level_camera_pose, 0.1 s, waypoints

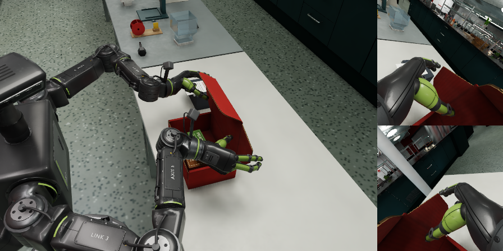R 165 679 600, 73 38 57, 61 1 -79, 96, tips 15 -12 123, 23 102 126, 6 106 125, -10 40 66, -22 39 60. L 66 682 902, 92 39 -3, -3 1 -100, 96, tips 15 12 123, 24 -106 124, 6 -106 125, -10 -40 66, -21 -39 59. Base. Camera 866, 1 70 72, 100 -1 0
R541670400573538557561501421096t500500500i500500500m500500500r500500500l500500500 L517670476592539497497501400096t500500500i500500500m500500500r500500500l500500500 B500500500

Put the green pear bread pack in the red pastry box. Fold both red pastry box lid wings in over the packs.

R539671403573538557561501421096i500503499 L515670472592539497496502400096t500501500
